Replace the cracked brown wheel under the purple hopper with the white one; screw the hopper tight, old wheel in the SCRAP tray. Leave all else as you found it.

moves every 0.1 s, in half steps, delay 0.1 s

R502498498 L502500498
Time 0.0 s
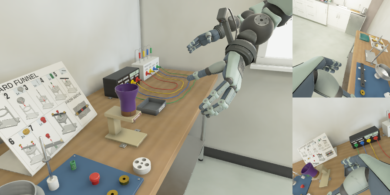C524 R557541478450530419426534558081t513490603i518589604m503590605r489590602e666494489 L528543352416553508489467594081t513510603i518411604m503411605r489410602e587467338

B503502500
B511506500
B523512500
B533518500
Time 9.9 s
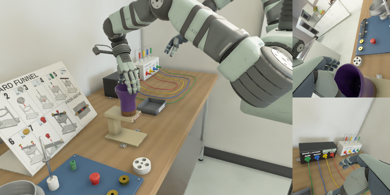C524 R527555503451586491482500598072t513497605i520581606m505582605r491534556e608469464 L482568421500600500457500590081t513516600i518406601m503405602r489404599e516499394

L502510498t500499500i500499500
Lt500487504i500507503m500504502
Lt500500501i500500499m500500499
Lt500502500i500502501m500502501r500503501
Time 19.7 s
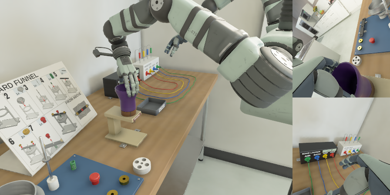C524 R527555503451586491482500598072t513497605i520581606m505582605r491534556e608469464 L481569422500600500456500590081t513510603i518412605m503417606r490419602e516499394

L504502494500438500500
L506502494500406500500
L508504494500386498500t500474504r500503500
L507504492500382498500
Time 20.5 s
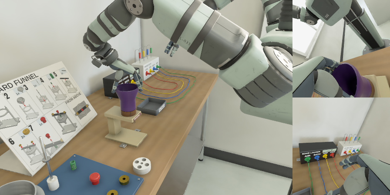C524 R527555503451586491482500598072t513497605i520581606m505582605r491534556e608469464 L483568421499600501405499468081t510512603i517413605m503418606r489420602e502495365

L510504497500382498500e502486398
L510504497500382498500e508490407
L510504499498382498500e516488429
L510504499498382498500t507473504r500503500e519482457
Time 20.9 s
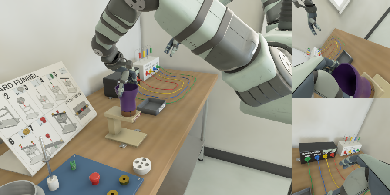C524 R527555503451587491482500598072t513497605i520581606m505582605r491534556e608469464 L483568422500600501475501403081t509510603i517413605m503418606r489419602e504490340

L508506498498384500500e523472489
L508506498498384500500e530462526
L508504496498388500500e532462560
L506504496498392500500e533464588
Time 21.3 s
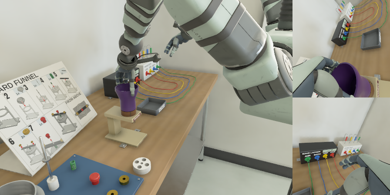C524 R527555503451587491482500598072t513497605i520581606m505582605r491534556e608469464 L483568423500600501558501418081t511508604i517411604m503416606r489419602e511482343

L504504496498390500500t506476504i500517504m500509500r501504501
L504502496498388500500
L502502496498382500500t501476503
L502502496498382502500
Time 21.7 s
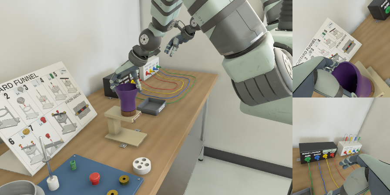C524 R527555503451586491482500598072t513497605i520581606m505582605r491534556e608469464 L482568423501600500599499489081t516509604i517411604m503417606r489420602e521477369

L502500496500392502500t498476503i499519504
L502500496500418502500
L504500496500452502500t497476503i499520504
L504500496500478500500
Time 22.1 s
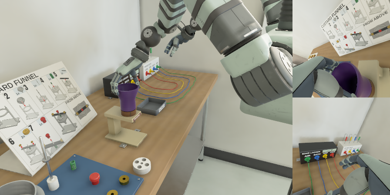C524 R527555503451587491482500598072t513497605i520581606m505582605r491534556e608469464 L482569423500600501588500548081t515509604i517412605m503417606r489420602e525482385

hold
Lt497476503i500518504m501509500
hold
Lt498486503i500511503m500505500r500502500
Lt500497501i499502501m499501500r500501500
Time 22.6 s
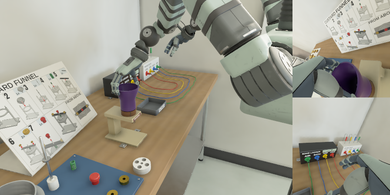C524 R527555503451586491482500598072t513497605i520581606m505582605r491534556e608469464 L481569423500600501586500551081t514511603i518411604m503417606r489420602e525483386

Lt501499500i499500500m499499500r500499500
Lt501499500
Li500501500m500499500r500498500
Lt499500500i500501500m500499500r500498500
Lt499503499i499498498m500496500r500496500
Lt499506497i499491495m500491498r500489498
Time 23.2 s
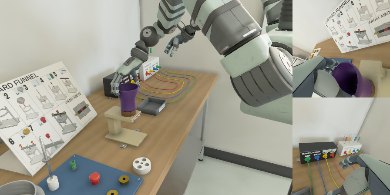C524 R527555503451586491482500598072t513497605i520581606m505582605r491534556e608469464 L482569423500600501586500551081t515512603i518409604m503414606r489416603e525483386

Lt498507495i499491493m500490496r500488496
Lt499504498i500491493
Lt501501499i501499497
Lt501499501i501502502
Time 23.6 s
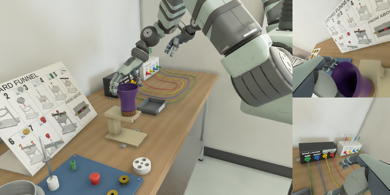C524 R528555503451586491482500598072t513497605i520581606m505582605r491534556e608469464 L482569423500600501586499551081t513518600i517401597m503404602r489405599e525483386

Li500504503
hold
L502498498t499499500i500502501
hold
L502498498500506500500t499503498i500497498m500497498r500496498
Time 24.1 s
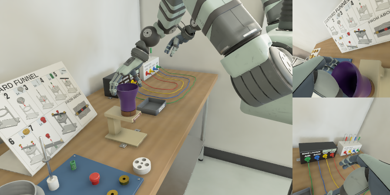C524 R527555503451586491482500598072t513497605i520581606m505582605r491534556e608469464 L482569423500600501586499551081t514517600i518405600m503404602r489405599e526483386

L502496498500524500500t500506496i500494496m500494496r500493496
L504494498500552500500t499506497
R502498496 L506494498500584500500t499503498
L508496496500608500500
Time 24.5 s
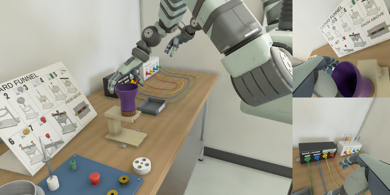C524 R527555503451586491482500598072t513497605i520581606m505582605r491534556e608469464 L482568424500600500597500524081t513522597i518399597m503399598r489398595e524478377

L508498496502616498500
L508500496502614498500
L506502496502612500500
L506502496500608500500
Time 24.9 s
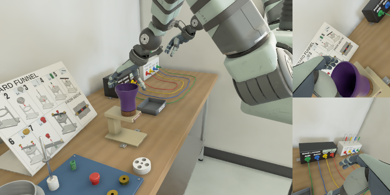C524 R527555503451586491482500598072t513497605i520581606m505582605r491534556e608469464 L484567423501600500581500442081t512522597i518399597m503398598r489398595e515478350

L506500496500610500500
L504500496500614500500
L502498494502618500500
L502498494502618500500
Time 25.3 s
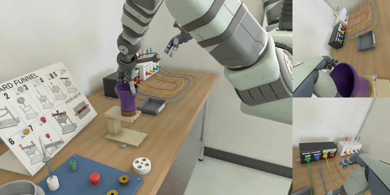C524 R527555503451586491482500598072t513497605i520581606m505582605r491534556e608469464 L484568422500600500510500401081t512522597i518399596m503398598r489398595e506488338

L500500494502618500500
L498500494500616500500
L498498496500616502500
L500498496500616500500t500498501i500501501m500502501r500502502
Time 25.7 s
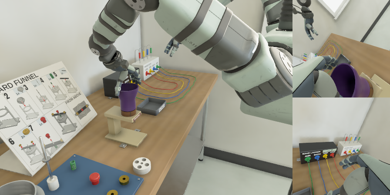C524 R527555503451587491482500598072t513497605i520581606m505582605r491534556e608469464 L483568421500600501428500430081t512522597i518399596m503398598r489398595e502492353

L500498496500616500500t500495503i500504503m500505503r500505503
L498498498500614500500r500506504
L498498500500616500500i500505503m500504503r500506503
L498498500500616500500i500505503m500504503
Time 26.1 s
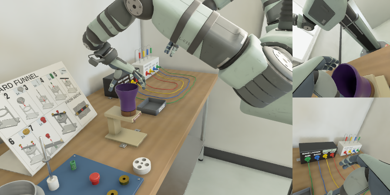C524 R527555503451587491482500598072t513497605i520581606m505582605r491534556e608469464 L482568421500600501401500511081t512518599i518402599m503403601r489403598e504498375

L498500500500616502500e542516592
L498502502500608502500t500499501
L500502502500582500500
L502502500498552500500t500496502i500504502m500503501r500505503
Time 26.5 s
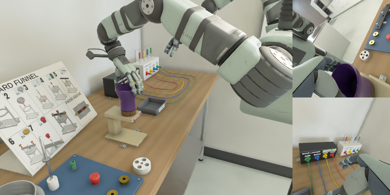C524 R527555503451586491482500598072t513497605i520581606m505582605r491534556e608469464 L481568422500600501442499582081t512517600i518406602m503406603r489405599e513499392

L502502498500524500500t500497501i500502501m500502501r500500501
Lt501495502i500504502m500505502r500503502
L500500496500500500500t501493503i500506503m500507502r500505501
Lt500491503i500509502m500510501r500509501
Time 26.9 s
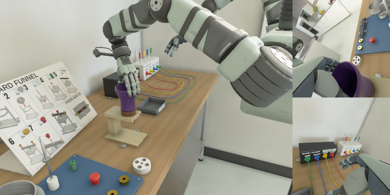C524 R527555503451586491482500598072t513497605i520581606m505582605r491534556e608469464 L481569422500600500457500590081t513512602i518410604m503410605r489408601e515500394

Li500499500m500505500r500510501
Lt500502499i500497499m500504500r500506500
Lt500495501i500508502m500501500r500505500
Lt500485503i499519504m500504500r500502500
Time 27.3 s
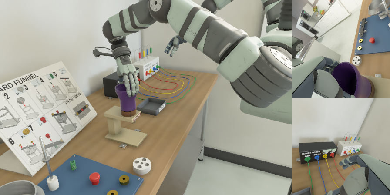C524 R527555503451586491482500598072t513497605i520581606m505582605r491534556e608469464 L481569422500600500457500590081t513510603i518409603m503416605r489418602e515500394

Lt500473504i499522504m500506501r500503500
L502500500502496500500t501472504i499519503m500506501r501504500
L502502502502478500500i499517502m500505500
L502502500500454500500i498517502r500504500
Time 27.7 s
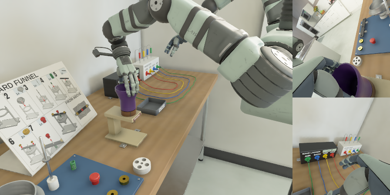C524 R527555503451586491482500598072t513497605i520581606m505582605r491534556e608469464 L481568421500600500454500589081t512511603i519414605m503419606r489420602e514500392

L504504498500422500500i498518502
L504504496502396502500
L506504496502384500500i498517502r501502500
L506504498500382500500
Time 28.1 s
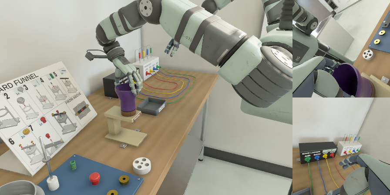C524 R528555503450586491482500598072t513497605i520581606m505582605r491534556e608469464 L482568421500600501411499545081t512511603i518414605m503419606r489421602e505498378

L506504498500382500500
L506504498500380500500
L506504498500380500500e489482388
L506504498500380500500
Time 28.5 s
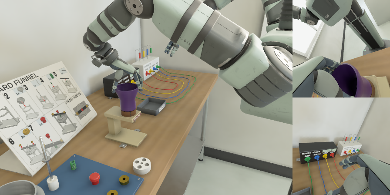C524 R528555503451586491482500598072t513497605i520581606m505582605r491534556e608469464 L483568421500600500405500469081t511511603i518414605m503419606r489420602e502494362

L506506498498382500500t504471504i498517502m501504500r501503501
L506506498498382498500
L506506498500382498500t506472504i499517502r501505501
L506506498498382500500
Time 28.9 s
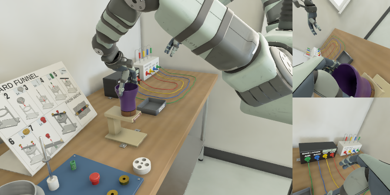C524 R527555503451586491482500598072t513497605i520581606m505582605r491534556e608469464 L484568422500600501475501403081t510511603i518414605m503419605r489420602e505490338

L504506496498384500500t507472504i498517502r501504500
L504506494498388500500e529464542
L504506494498390498500e526464573
L504504494498390500500
